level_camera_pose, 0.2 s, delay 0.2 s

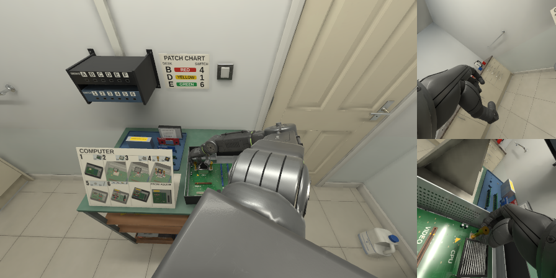R -69 694 490, -1 100 -1, -95 -1 32, 11, tips 11 28 104, 20 52 106, 5 50 105, -8 34 53, -18 33 48. L -564 395 -104, -40 91 14, 71 40 -58, 28, tips 13 -11 91, 13 -67 92, 5 -36 62, -8 -34 55, -18 -33 50. Base. Head -60 46. Camera 773, 0 72 70, 100 0 0
R483674372499600499405499532011t500500500i500500500m500500500r500500500l500500500 L359599224460591514571540442028t500500500i500500500m500500500r500500500l500500500 B500500500 E500500

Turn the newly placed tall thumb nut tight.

R482673372498600500453499588000t503508497i499495498m500497499r500500497l501500497 L359599224460591513571540442029t499501500 E501500
